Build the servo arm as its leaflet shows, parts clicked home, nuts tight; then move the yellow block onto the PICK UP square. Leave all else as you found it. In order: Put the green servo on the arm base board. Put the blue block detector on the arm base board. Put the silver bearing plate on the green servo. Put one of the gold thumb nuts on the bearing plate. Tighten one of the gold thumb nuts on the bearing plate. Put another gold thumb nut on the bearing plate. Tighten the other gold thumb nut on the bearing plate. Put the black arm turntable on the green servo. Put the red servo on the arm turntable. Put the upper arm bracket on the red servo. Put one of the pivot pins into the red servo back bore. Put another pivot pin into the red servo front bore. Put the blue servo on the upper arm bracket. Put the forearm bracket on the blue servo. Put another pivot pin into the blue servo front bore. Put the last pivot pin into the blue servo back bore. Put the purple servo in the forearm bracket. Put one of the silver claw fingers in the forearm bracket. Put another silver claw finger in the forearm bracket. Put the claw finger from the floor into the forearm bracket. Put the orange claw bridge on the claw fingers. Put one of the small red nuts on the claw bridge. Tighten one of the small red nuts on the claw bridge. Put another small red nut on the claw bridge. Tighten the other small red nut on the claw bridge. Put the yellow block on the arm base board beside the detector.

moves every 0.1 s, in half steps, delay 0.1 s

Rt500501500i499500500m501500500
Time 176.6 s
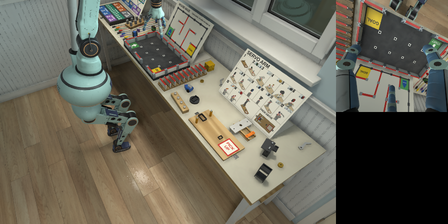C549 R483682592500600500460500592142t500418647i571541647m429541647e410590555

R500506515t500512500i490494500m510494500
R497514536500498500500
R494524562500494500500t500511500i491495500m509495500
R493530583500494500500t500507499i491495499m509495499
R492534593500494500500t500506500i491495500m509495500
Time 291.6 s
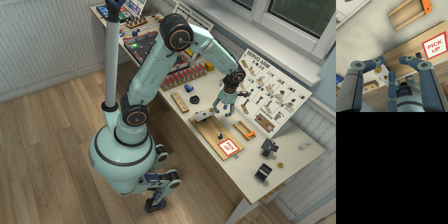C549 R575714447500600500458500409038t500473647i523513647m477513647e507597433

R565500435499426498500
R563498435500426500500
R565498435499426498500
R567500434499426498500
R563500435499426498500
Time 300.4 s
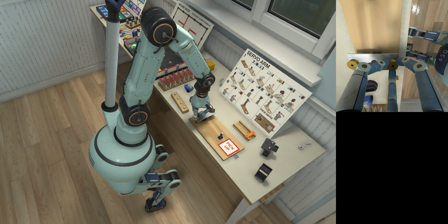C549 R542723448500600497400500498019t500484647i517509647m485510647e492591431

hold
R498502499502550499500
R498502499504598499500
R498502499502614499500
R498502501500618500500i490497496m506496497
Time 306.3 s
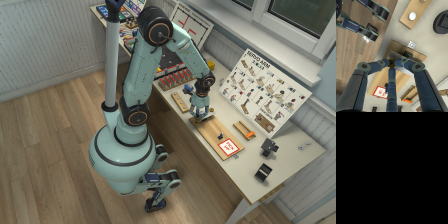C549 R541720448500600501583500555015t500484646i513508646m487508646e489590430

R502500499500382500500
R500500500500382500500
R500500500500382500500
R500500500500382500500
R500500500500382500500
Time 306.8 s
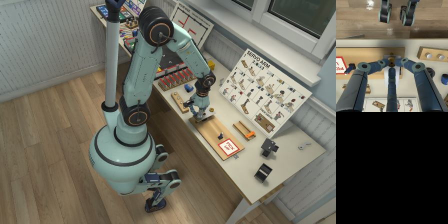C549 R541720448499600500487500599015t500484646i513508646m487508646e489590430

R500500500500390500500
R500500500500432500500
R500500500500476500500
hold
hold
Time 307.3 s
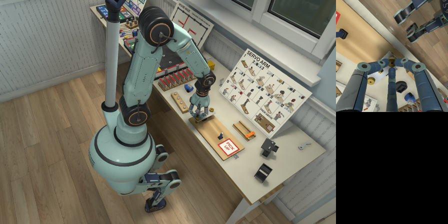C549 R541720448499600499430500571015t500484646i513508646m487508646e490590430

R500508500
R500514500500508500500
R500510500500550500500
R500506500500596500500
R500506500500616500500
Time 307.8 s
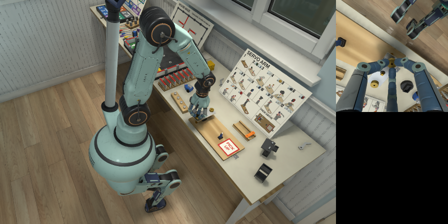C549 R541721448499600500450500587015t500484646i514507646m487508646e491590430

R500506500500620500500i500502500m499500501
R500506500500620500500m498500501
R498506501500620500500i499502501
R498506499500622500500i499502501m498500502
R498506499501622502500m498500502
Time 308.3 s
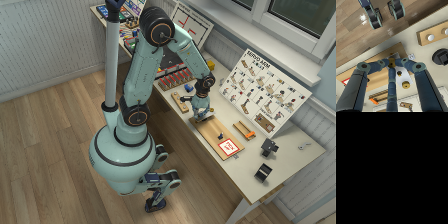C549 R541721448500600501555499583016t500484646i514508647m487508646e490590430

R498506501501620502500t500501500
R498506501501620502500
R498506501501620502500i500499500
R498506501501620502500
R498506501500620500500m498500501
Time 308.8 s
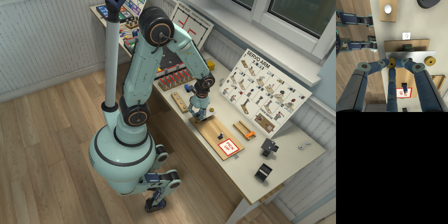C549 R541721448500600501599500487016t500484646i514509647m487508646e490590430

R498506501500622500500
R499506502500622500500i500499499
R499506502501620502500
R501506502500618500500i500498499m497498501
R500506500500622500500t500500501
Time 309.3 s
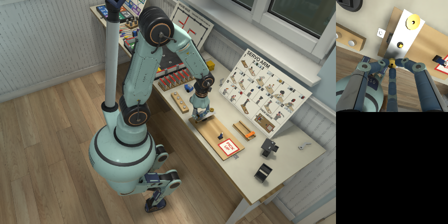C549 R541721448501600500531500405016t500485646i514508647m487509646e490590430

R500506500500620500500m497498502
R501506502500620500500
R501506502500620500500
R500504500500614500500m497498501
R500498500500572500500m497497501
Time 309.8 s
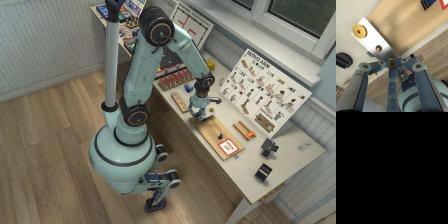C549 R541721448500600499428500430016t500485647i514507646m487509647e490590430

R501494502499518498500i499500500
R500494500499454498500t500500499m500499500
R500496500500406500500i500501500m502501499
R500500500500386500500
R500500500500382500500
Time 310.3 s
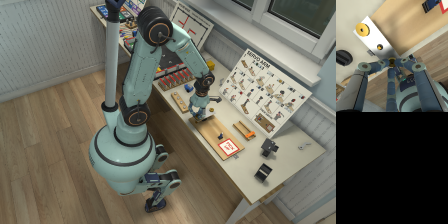C549 R541720448501600499440500420016t500485647i514507646m484506648e489590430

R500500500500382500500
R500500500500382500500
R500500500500382500500
R500500500500384500500m500501500
R500500500500382500500
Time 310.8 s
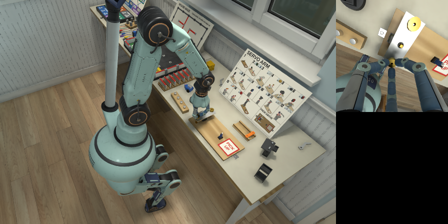C549 R541720448501600500555500417016t500485646i514508646m486507647e489590430

R500500500501382502500
R500500500501382502500
R500500500500380500500
R500500500500382500500
R500500500500382500500
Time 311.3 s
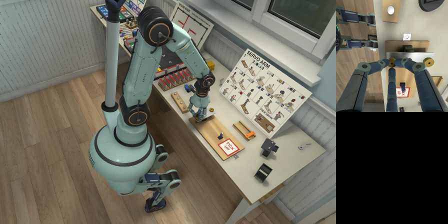C549 R541720448500600501599500514016t500485646i514508646m486508647e489590430

R500500500500382500500
R500500500500380500500
R500500500500382500500
R500500500500384500500
R500500500500382500500
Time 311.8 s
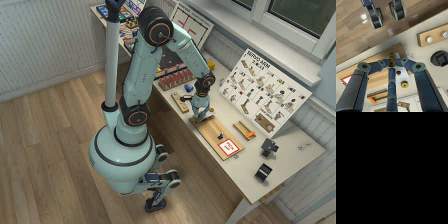C549 R541720448499600500531500595016t500485646i514508646m486508647e489590430

R500500500500380500500
R500500500500382500500
R500500500500390500500
R500500500500432500500
R500500500500474500500
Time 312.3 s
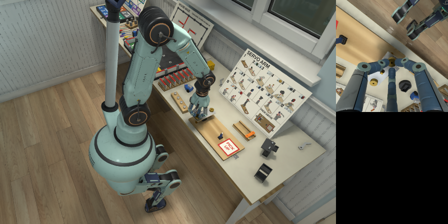C549 R541720448499600499438500579016t500485646i514508646m486508647e489590430

hold
hold
R500508500
R500514500500510500500
R500510500500550500500
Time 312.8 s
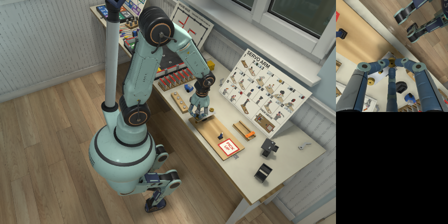C549 R541721448499600499430500572016t500485646i514508646m486508647e490590430

R500504500500594500500
R500506500500616500500
R500504500500622500500t500499501i499500501m500499500
R500504500501620502500
R500504500501618502500
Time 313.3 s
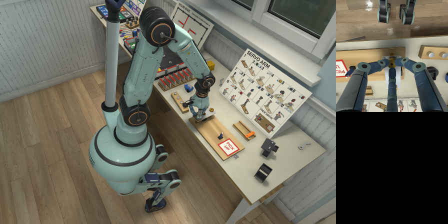C549 R541721448500600500504500600016t500485646i514508646m487509646e490590430

R500504500500620500500m499499500
R498506501500620500500
R498506501500620500500i499501500
R500504500500620500500m500499501
R498504501500620500500
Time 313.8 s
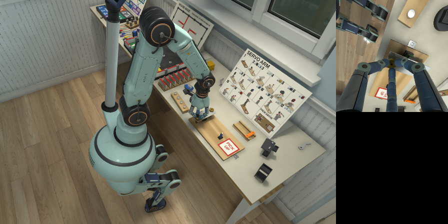C549 R541721448500600501595500531016t500484647i513508647m486508646e490590430

R498506501500622500500
R498506501500620500500i501500500m501498500
R498504501500618500500
R498504501500620500500m501498499
R500506500500620500500i500499499
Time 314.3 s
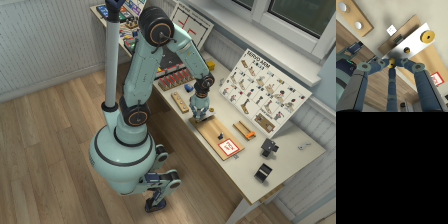C549 R541721448501600500577500436016t500484647i513508647m486509647e490590430

R500506500500620500500m501497499
R501504502500622500500
R501504502500620500500
R501504502500620500500
R501504502500620500500i500499500
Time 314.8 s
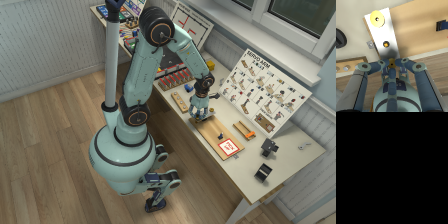C549 R541721448501600500465500406016t500484647i514508646m486509647e490590430

R500504500500612500500m500496499
R500498500499568498500
R500492500499518498500
R500492500500456500500
R500496500500406500500m500501501
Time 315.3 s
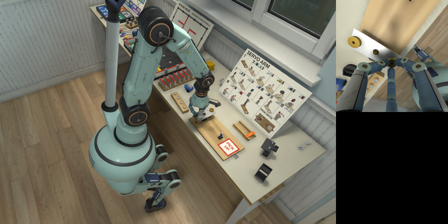C549 R541720448501600499420500440016t500484647i514507646m486505646e489590430

R500500500500386500500m500502501
R500500500500382500500
R500500500500382500500i500501500
R500500500500382500500m500501500
R500500500500382500500
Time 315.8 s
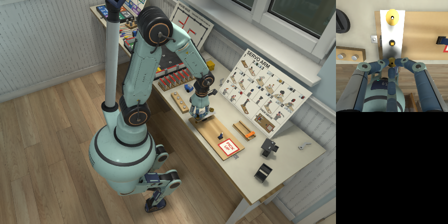C549 R541720448501600500514500401016t500484647i514508646m486507647e489590430

R500500500500382500500
R500500500500382500500
R500500500500382500500
R500500500500382500500
R500500500501382502500
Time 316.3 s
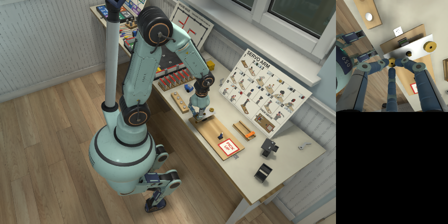C549 R541720448501600501595499469016t500484647i514508646m486508647e489590430

R500500500501382502500
R502500499500382500500
R502500499500380500500
R500500500500382500500
R500500500500382500500
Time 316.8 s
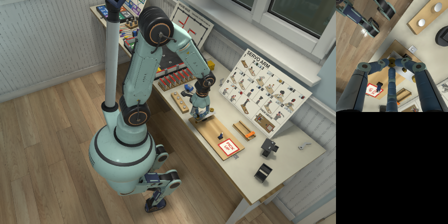C549 R541720448499600501569500572016t500484647i514508646m486508647e489590430

R500500500500382500500
R500500500500382500500
R500500500500382500500
R500500500500382500500
R500500500500388500500
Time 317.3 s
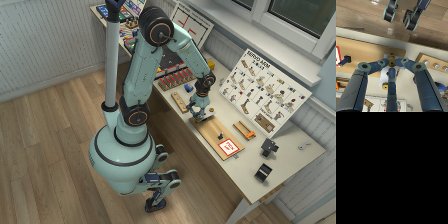C549 R541720448499600499465500594016t500484647i514508646m486508647e490590430

R500500500500432500500
R500500500500476500500
R500500500500496500500
hold
R500502500
R500508500
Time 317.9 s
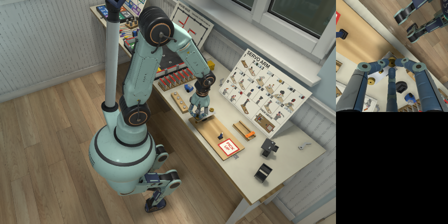C549 R541720448499600499430500571016t500484647i514508646m486508647e490590430

R500514500500508500500
R500510500500550500500
R500504500500594500500
R500506500500614500500i499500501
R500506500500620500500t500501500
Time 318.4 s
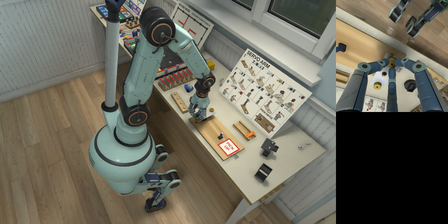C549 R541722448499600499450500587016t500484647i514508646m487508646e491590430

R498504501500620500500
R498504501500620500500t500501499
R500506500500620500500
R500506500500620500500
R500504500501620502500
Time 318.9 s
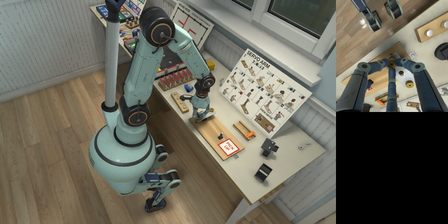C549 R541722448500600500565500576016t500484647i514507647m486508646e491590430

R498504501501620502500t500502499i499501500
R498506501500620500500m499499501
R498504501500620500500t500502500
R500504500500620500500i500501500
R500506500500620500500i500501500
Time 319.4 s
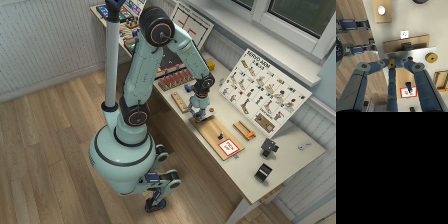C549 R541722448500600501597500475016t500484646i513508647m486509647e490590430

R498506501500620500500m500498500
R498504501500620500500
R500504500500620500500
R500506500500620500500i500501500m500497500
R498506501500620500500
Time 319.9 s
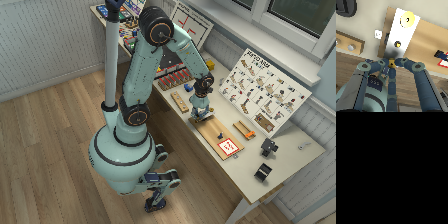C549 R541722448501600500521500402016t500485647i513508647m486509647e490590430

R498504501500622500500
R500504500500620500500
R501504502500612500500t500500499m499497500
R501498502500572500500t500500499m499496500
R500492500500518500500t500499500i500499500
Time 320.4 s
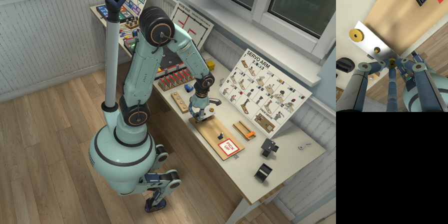C549 R541722448501600499429500430016t500485647i514509647m487509647e490590430

R500492500500456500500t500500501
R500498500500406500500m501501500
R500500500500386500500m501502500
R500500500500382500500
R500500500500382500500
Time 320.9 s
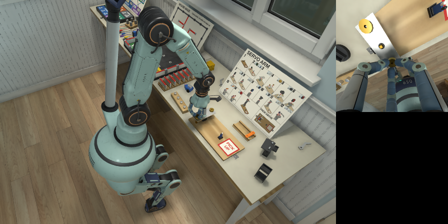C549 R541720448501600500459500409015t500485647i514508647m486506647e489590430

R500500500500380500500m500501500
R500500500502380499500
R500500500502382499500
R500500500500384500500
R500500500500382500500
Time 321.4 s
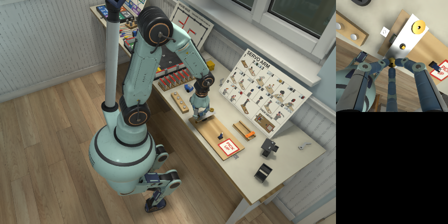C549 R541720448501600501556500417015t500485647i514508647m487508647e489590430

R500500500500382500500
R499500498500382500500
R500500500500382500500
R500500500500380500500
R500500500500382500500
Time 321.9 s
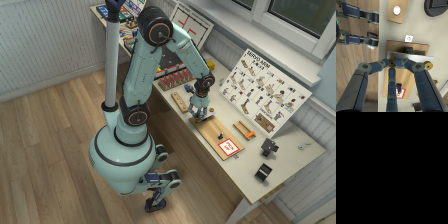C549 R541720448500600501597500525015t500485647i514508647m487508647e489590430

R500500500500382500500
R500500500500382500500
R500500500500382500500
R500500500500382500500
R500500500500382500500
